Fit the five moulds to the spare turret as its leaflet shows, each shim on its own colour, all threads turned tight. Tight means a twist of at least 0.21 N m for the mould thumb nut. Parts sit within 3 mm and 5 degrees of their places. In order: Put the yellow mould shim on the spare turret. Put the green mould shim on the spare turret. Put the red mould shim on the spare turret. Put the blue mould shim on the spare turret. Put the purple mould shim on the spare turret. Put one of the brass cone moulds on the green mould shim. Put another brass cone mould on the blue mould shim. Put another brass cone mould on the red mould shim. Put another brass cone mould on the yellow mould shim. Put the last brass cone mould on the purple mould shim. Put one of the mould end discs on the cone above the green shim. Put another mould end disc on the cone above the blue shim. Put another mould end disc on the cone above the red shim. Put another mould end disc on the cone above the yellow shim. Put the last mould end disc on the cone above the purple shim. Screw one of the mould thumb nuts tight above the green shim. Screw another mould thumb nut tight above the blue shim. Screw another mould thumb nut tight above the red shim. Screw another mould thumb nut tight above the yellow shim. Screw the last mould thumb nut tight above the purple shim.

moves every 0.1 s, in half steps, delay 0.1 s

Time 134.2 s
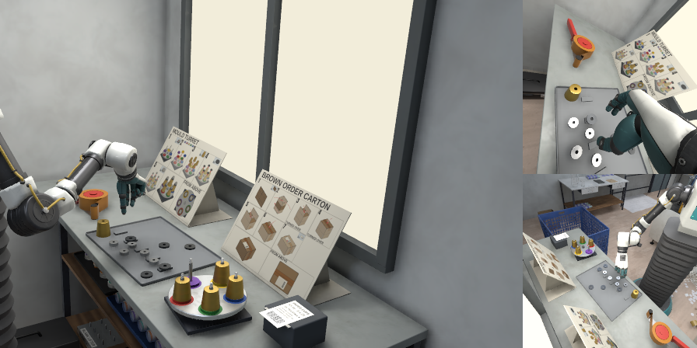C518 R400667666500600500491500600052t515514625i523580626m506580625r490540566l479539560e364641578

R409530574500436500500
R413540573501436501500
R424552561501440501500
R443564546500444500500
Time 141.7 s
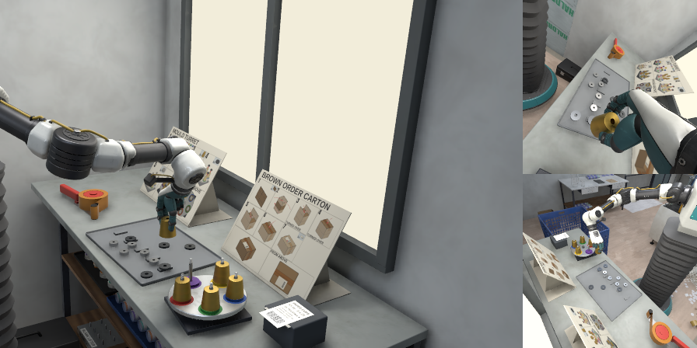C518 R445658614500600500449501586033t515523624i524571626m506571625r490543556l478542551e401589546

B524469450
B526468448
B522473457
B513484475
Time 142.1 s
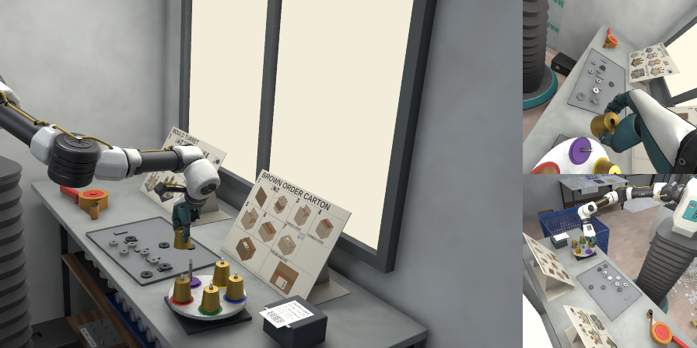C518 R463659594500600500462500593033t515523624i524571626m506571625r490543556l478542551e408589533

hold
hold
hold
hold
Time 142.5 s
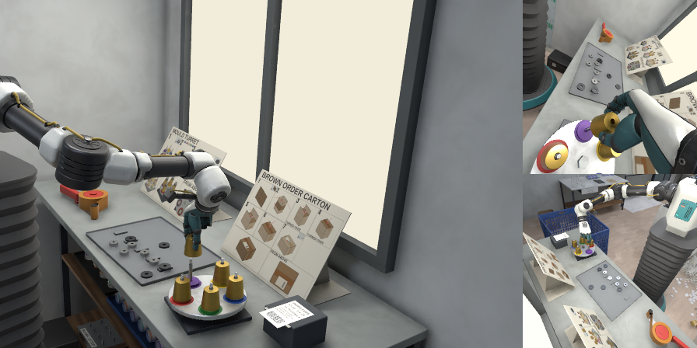C518 R465658590500600500464500593033t515523624i524571626m506571625r490543556l478542551e409587531

hold
hold
Rt505536486m499482494
hold
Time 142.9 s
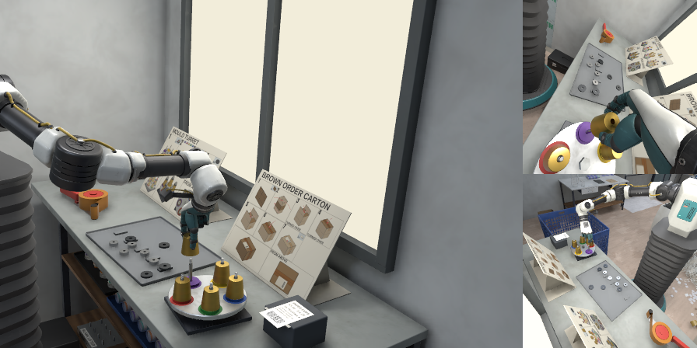C518 R465659590500600500465500593033t515523624i524571626m506571625r490543556l478542551e409589532

hold
hold
hold
R497504500
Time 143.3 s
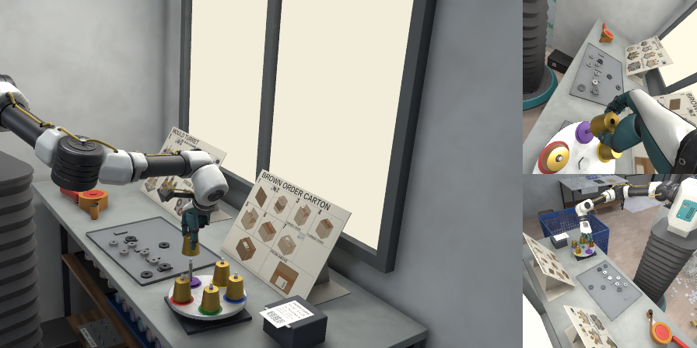C518 R464658590500600500464500593033t517523624i524571626m505570625r490543556l478542551e409589532

R497514500
R497516500
R497508500
R496506502t502536486i498479493
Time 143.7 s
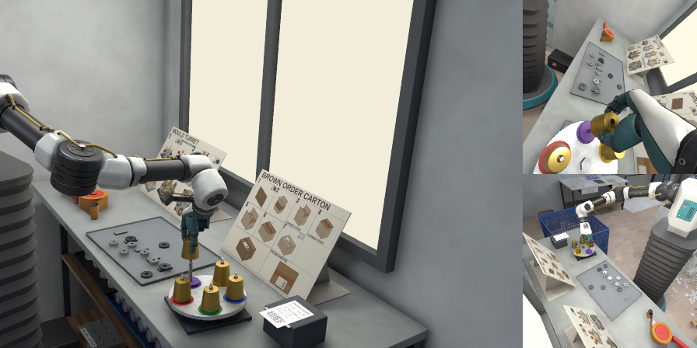C518 R464661590500600500464500593033t517523624i524571626m505570625r490543556l478542551e408592532

R494510500
R496516499
R497524500
R496538502
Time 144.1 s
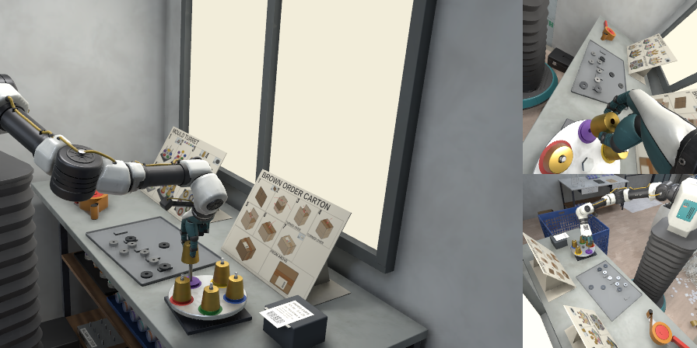C518 R464665590500600500464500593033t516523624i525570626m505570625r490543556l478542551e407596533

R496550502
R497550500
R496540502
R496526502
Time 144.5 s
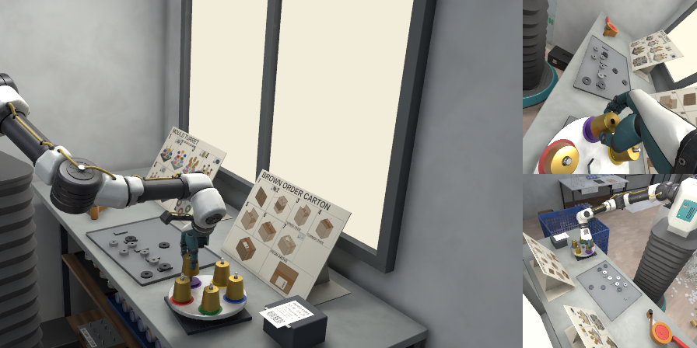C518 R464675590500600500464500593033t515523624i525570625m505571625r490543556l478542551e405605538

R494518500
hold
hold
hold
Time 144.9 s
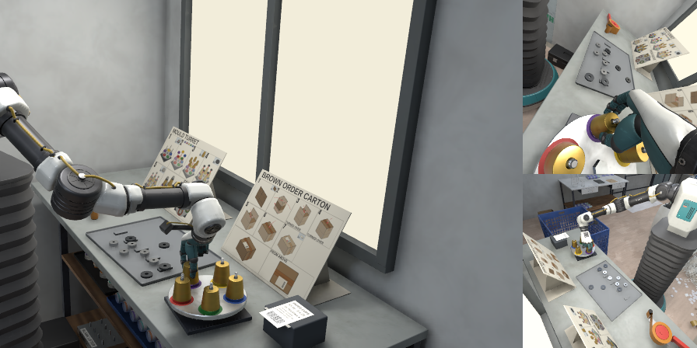C518 R464680590500600500465500593033t514522624i525570625m505571625r490543556l478542551e405609541

R497496500t504528491i497485496m500487495
Rt501510498i499495499m500495499
Rt500499500i500501500m500501500
Rt500497500i500503500m500503500
Rt500496500i500505500m500505500
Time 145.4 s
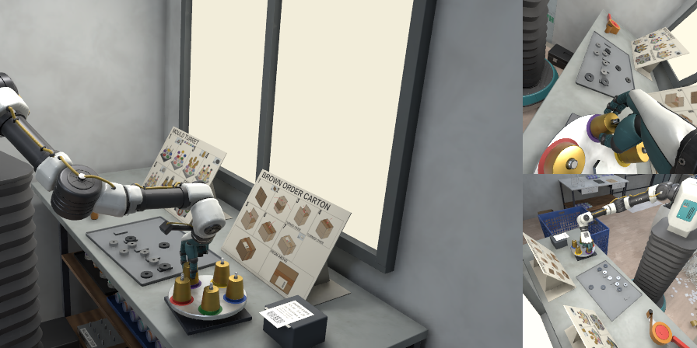C518 R464680590500600500464500593037t514520625i525571626m505572626r490543556l478542551e405609541

Rt500493500i500509500m501509500r500500503l500498504
Rt500496500i499505500m501505500r500499503l500499503
R497496500t501499500m501501500r500498507l501498505
Rr500499504l501500503
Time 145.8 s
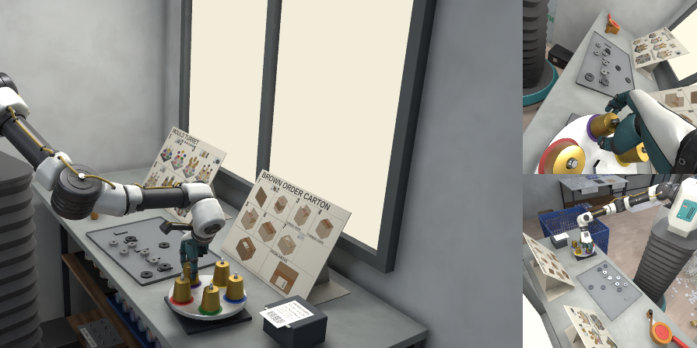C518 R464680590500600500464500593050t514514625i524579626m506579626r490542559l478540554e405609541

Rr500500504l500500503
R497492500r500500502l500500502
R497476500r500500502
R496458502r500500502l501500501
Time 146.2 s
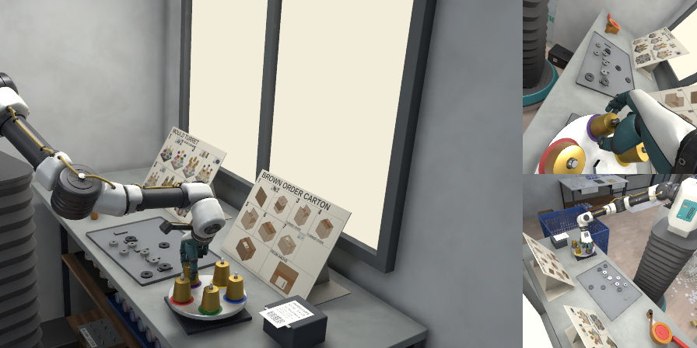C518 R464680590500600500464500593048t515515625i524578626m506578626r490541563l478540558e405609541

R495434506500502500500l501500501
R489422515
R478428539500504500500r500499501l500499501
R464450564500506500500
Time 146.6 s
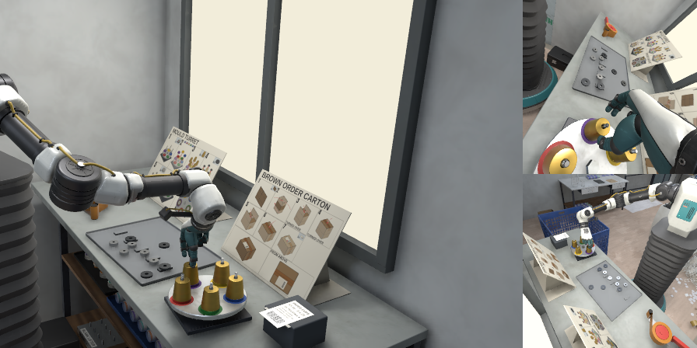C518 R464669591500600499465501594048t515515625i524578626m506578626r490541565l479540559e406600535

R456472579501508501500
R459486573501508501500
R473492551
hold
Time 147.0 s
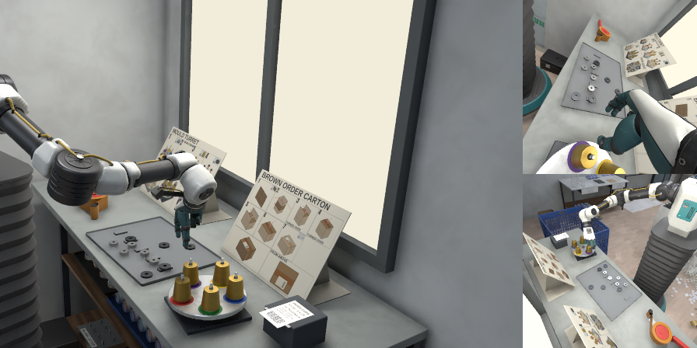C518 R456662606500600500470500595048t515515625i524578626m506578626r490540566l478539560e406600534

hold
hold
hold
hold
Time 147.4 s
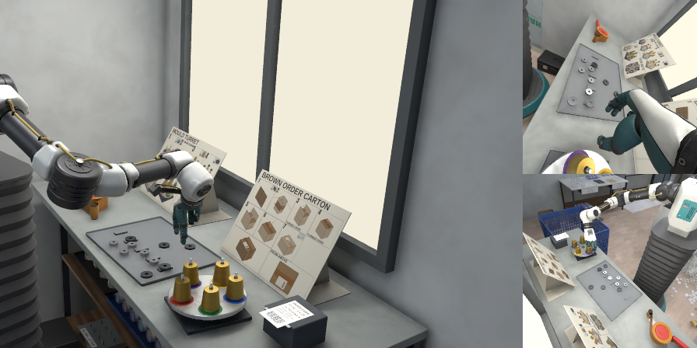C518 R456662607500600500470500595048t515515625i524578626m506578626r490540566l478539560e406600534

B500500499
B500500490
B500500475
B500500465
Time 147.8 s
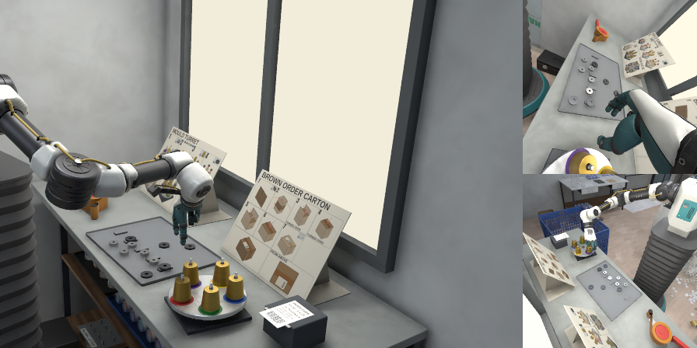C518 R456662602500600500473500596048t515515625i524578626m506578626r490540566l478539560e403600531

B500500470
hold
hold
hold
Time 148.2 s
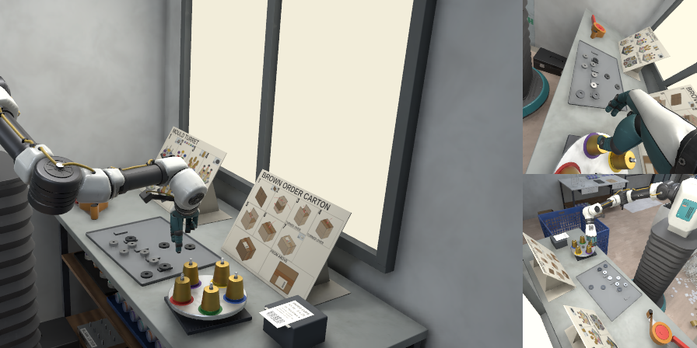C518 R455662594500600500479500598048t515515625i524578626m506578626r490540566l478539560e399600526

hold
hold
hold
R495496506t500501500i500498500m500499500
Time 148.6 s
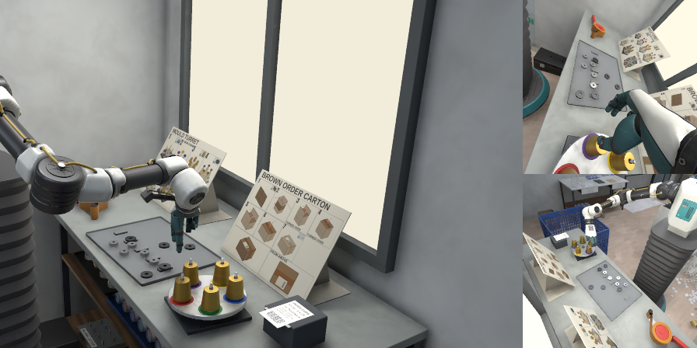C518 R455662594500600500478500598048t515515625i524578626m506578626r490540566l478539560e399600526

R482498538500502500500t500504500m500498500
R467504575500504500500t500510499i500495500m500495499r500500498l501501498
R457512601500508500500t500501500i500499500m500499500r501500500l501500500
R455522607499508499500m500501500r500500501
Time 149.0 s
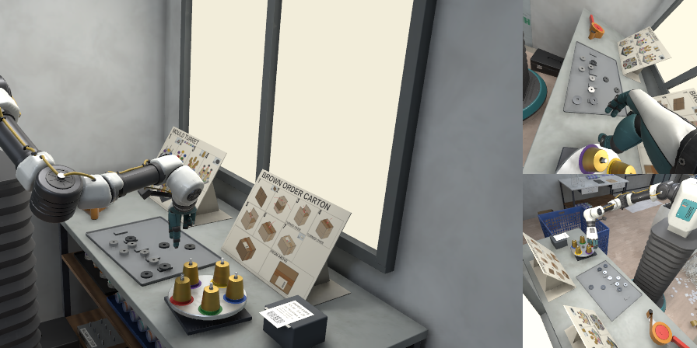C518 R451663603499600500480500598038t515521624i524575626m506574625r490540565l479539559e398606529

R456538603499508499500i500502500r500500501l500500501
R460554596500508500500
R466574580501508499500
R472590564501508499500
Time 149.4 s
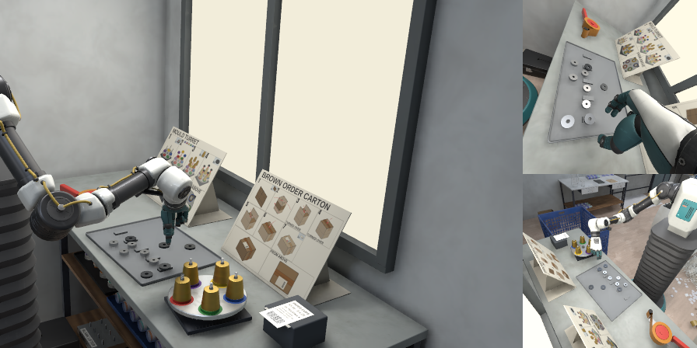C518 R443674625499600500487500599044t515518625i524576626m506576625r490540566l479539560e388631552

R481596539499506499500
R490586520499506499500
R493554507
R496522502
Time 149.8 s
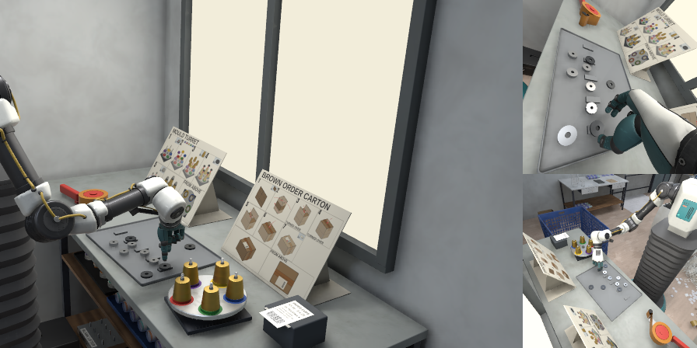C518 R441691630499600499490500600044t515517625i524576626m506576625r490540566l479539560e380638562

hold
hold
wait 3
R501496501
hold
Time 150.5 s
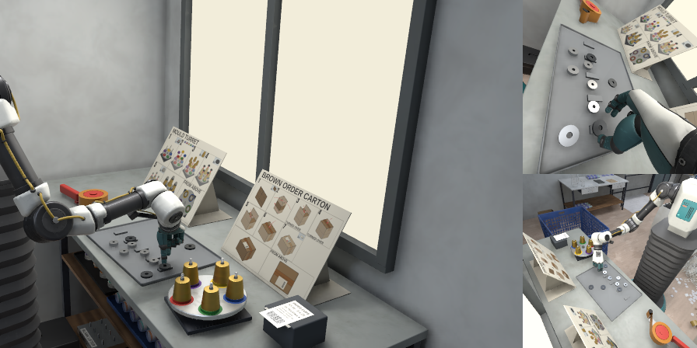C518 R441691630500600500490500600044t515517625i524576626m506576625r490540566l479539560e380638562

hold
hold
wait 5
R497510497
R497522495
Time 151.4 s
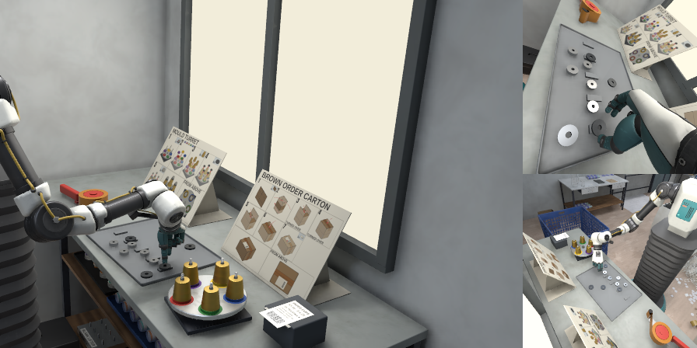C518 R441691630500600500490500600044t515517625i524576626m506576625r490540566l479539560e380638562

R497530495
R499526499
R497520500
R499512501
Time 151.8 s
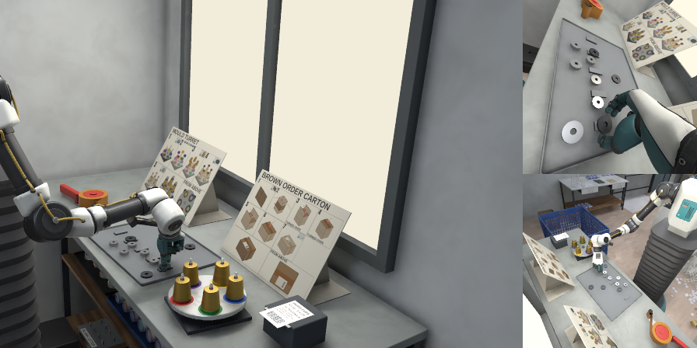C518 R441698629500600500490500600044t515517625i524576626m506576625r490540566l479539560e379639564

hold
hold
hold
Rt500506500i500494500m500495500
hold
